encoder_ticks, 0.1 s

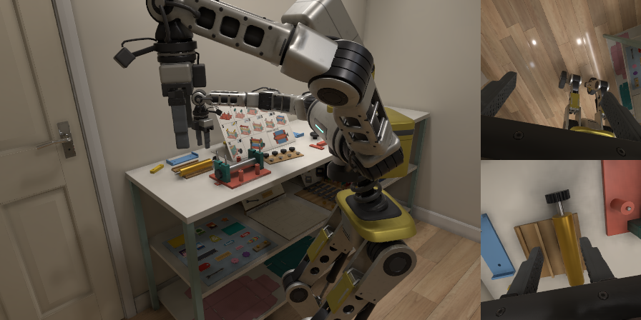R joints 77 67 -70 65 -98 95 141, 468 -526 118, 0 0 -100, -58 81 0, 48. L joints -33 146 50 59 130 -111 16, 458 317 442, 0 0 -100, 0 -100 0, 110. Torso joints 373. Base. Camera 398 914 622, -6 -92 -38, -100 8 -5
2926,2808,1252,2782,930,3132,3650,48,1673,3713,2613,2719,3525,783,2231,110,373,0,0,2048

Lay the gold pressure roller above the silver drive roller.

2926,2805,1252,2780,930,3131,3649,48,1673,3713,2613,2718,3526,783,2231,110,373,0,0,2048
